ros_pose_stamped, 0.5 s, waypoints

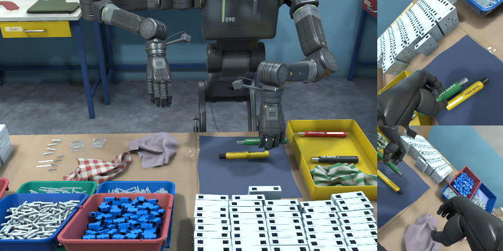R 424 -283 192, 0 0 -100, 99 16 0, 40, tips 15 20 125, 21 74 125, 4 75 125, -12 75 122, -27 77 109. L 527 21 94, -37 0 -93, -93 1 37, 17, tips 16 -31 124, 21 -63 125, 4 -64 125, -13 -62 121, -28 -60 109. Base. Camera 1562 -225 808, -85 1 -53, 2 100 -1
right_pose: {position: {x: 0.4243, y: -0.2830, z: 0.1922}, orientation: {x: 0.646, y: 0.763, z: 0.000, w: 0.001}}
right_gripper: {position: 0.0396}
right_thumb: {thumb_x: 0.0148, thumb_y: 0.0197, thumb_z: 0.1248}
right_index: {index_x: 0.0210, index_y: 0.0740, index_z: 0.1254}
right_middle: {middle_x: 0.0041, middle_y: 0.0747, middle_z: 0.1250}
right_ring: {ring_x: -0.0124, ring_y: 0.0752, ring_z: 0.1218}
right_little: {little_x: -0.0274, little_y: 0.0770, little_z: 0.1093}
left_pose: {position: {x: 0.5270, y: 0.0210, z: 0.0942}, orientation: {x: 0.693, y: -0.696, z: -0.132, w: 0.133}}
left_gripper: {position: 0.0173}
left_thumb: {thumb_x: 0.0159, thumb_y: -0.0312, thumb_z: 0.1244}
left_index: {index_x: 0.0213, index_y: -0.0633, index_z: 0.1254}
left_middle: {middle_x: 0.0042, middle_y: -0.0637, middle_z: 0.1251}
left_ring: {ring_x: -0.0128, ring_y: -0.0623, ring_z: 0.1214}
left_little: {little_x: -0.0280, little_y: -0.0605, little_z: 0.1094}
base: {forward: 0.0000, left: 0.0000, turn_left: 0.000}

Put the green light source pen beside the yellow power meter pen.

right_pose: {position: {x: 0.4241, y: -0.2832, z: 0.1923}, orientation: {x: 0.646, y: 0.763, z: 0.000, w: 0.002}}
right_gripper: {position: 0.0398}
right_thumb: {thumb_x: 0.0149, thumb_y: 0.0194, thumb_z: 0.1248}
right_index: {index_x: 0.0209, index_y: 0.0742, index_z: 0.1254}
right_middle: {middle_x: 0.0041, middle_y: 0.0746, middle_z: 0.1258}
right_ring: {ring_x: -0.0124, ring_y: 0.0744, ring_z: 0.1217}
right_little: {little_x: -0.0273, little_y: 0.0773, little_z: 0.1093}
left_pose: {position: {x: 0.5313, y: -0.0289, z: 0.0484}, orientation: {x: 0.685, y: -0.688, z: -0.169, w: 0.170}}
left_gripper: {position: 0.0034}
left_thumb: {thumb_x: 0.0164, thumb_y: -0.0478, thumb_z: 0.1191}
left_index: {index_x: 0.0208, index_y: -0.0539, index_z: 0.1229}
left_middle: {middle_x: 0.0045, middle_y: -0.0605, middle_z: 0.1239}
left_ring: {ring_x: -0.0126, ring_y: -0.0602, ring_z: 0.1207}
left_little: {little_x: -0.0279, little_y: -0.0613, little_z: 0.1094}
base: {forward: 0.0002, left: -0.0003, turn_left: 0.000}
